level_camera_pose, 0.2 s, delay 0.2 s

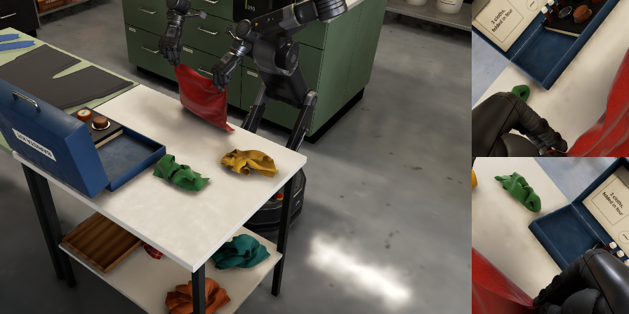R -204 830 1648, 2 100 4, -27 5 -96, 0, tips 18 45 124, 26 50 126, 6 43 124, -10 43 56, -22 42 51. L -23 859 1525, 3 100 2, 83 -4 56, 0, tips 15 -39 125, 25 -50 126, 6 -48 125, -10 -43 56, -22 -42 51. Base. Camera 1044, 2 61 79, 100 -3 0
R449708662502600504473505404000t500500500i500500500m500500500r500500500l500500500 L494715631503600502583496556000t500500500i500500500m500500500r500500500l500500500 B500500500

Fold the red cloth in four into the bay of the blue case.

R443722655503600507473507404000t504538475i491478489m497484488l501499500 L489727625505600504583493556000t506457475i491522489m498519488l501501501
